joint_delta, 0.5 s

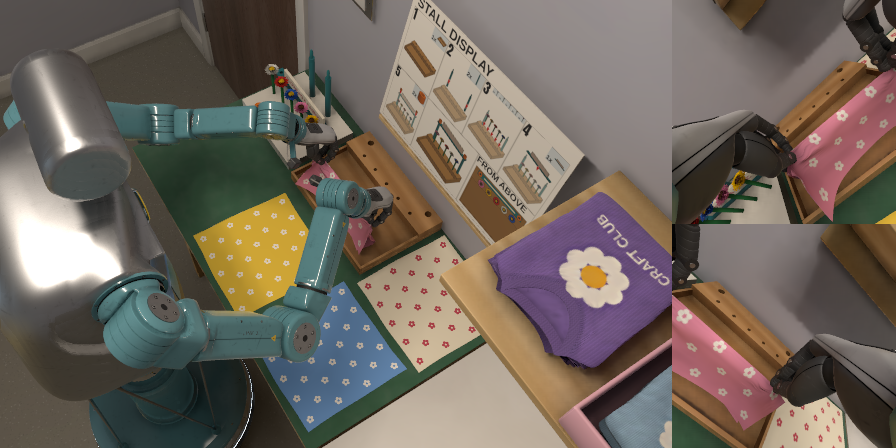R joints 48 12 -41 86 12 -82 39, 589 -98 119, 0 0 -100, 100 1 0, 0, tips 14 44 122, 22 47 125, 3 46 125. L joints 46 14 -43 93 11 -86 43, 570 99 126, 0 1 -100, -100 -1 0, 0, tips 21 -49 122, 22 -62 124, 5 -45 123. Torso joints 314. Base. Camera 101 -702 1399, 28 43 -86, 85 -52 2

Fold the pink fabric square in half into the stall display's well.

R507505508541508456499500t505529484i496477487m502489493 L515498513549514437500500t500475485i499517494m501507496 B500500500
